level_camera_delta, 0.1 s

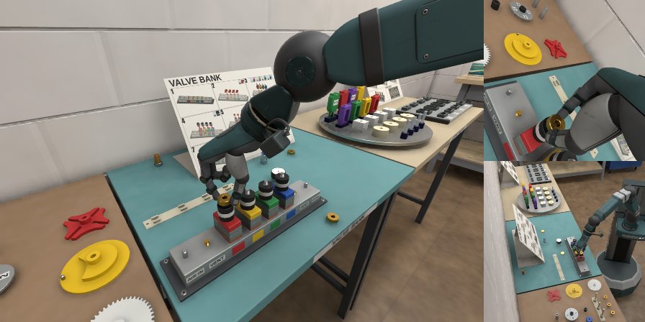R -34 238 317, 0 100 1, -91 0 42, 9, tips 16 29 124, 16 63 125, 7 45 70. Base. Camera 360, -1 47 88, 100 2 0

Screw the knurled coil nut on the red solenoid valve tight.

R500500500500500500504t502496500i499504500m500500499 B500500500
